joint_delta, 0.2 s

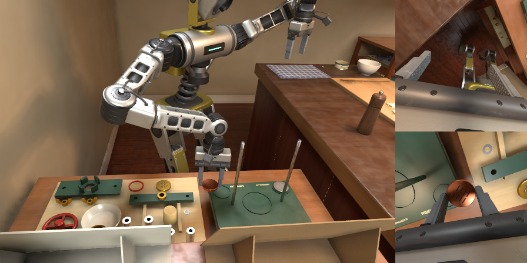R joints 72 63 -97 121 -118 77 -69, 365 -271 82, 10 -11 -99, -74 -67 0, 53. L joints 137 63 -103 119 -57 105 -122, 318 256 411, 0 0 -100, 0 -100 0, 110. Torso joints 430. Base. Camera 775 -802 703, -57 63 -54, 72 69 5

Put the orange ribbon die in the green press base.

R492440497462488487458494 L500500500501500500500500 B500500500
